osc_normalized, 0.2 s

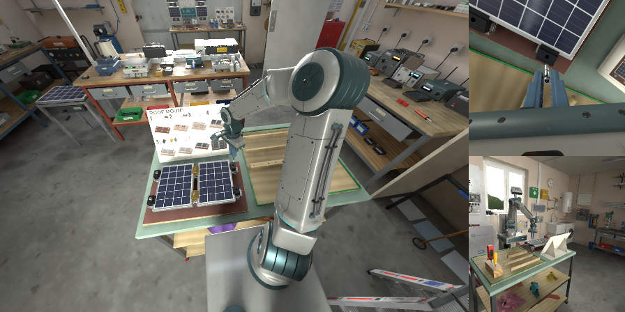R 489 61 178, 0 0 -100, 87 50 -1, 9. Base. Camera 0 138 737, 64 -11 -76, -17 -99 0

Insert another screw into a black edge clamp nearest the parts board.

[0.000, 0.037, -0.059, 0.000, 0.000, 0.000, 0.99, 0.000, 0.000, 0.000]
